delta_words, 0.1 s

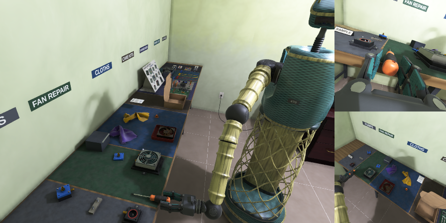R 39 842 618, -98 5 21, 21 1 98, 50. Base. Camera 858, 3 48 88, 100 -6 0

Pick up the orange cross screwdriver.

R left 4 away 1 tipaway 0 B500500500
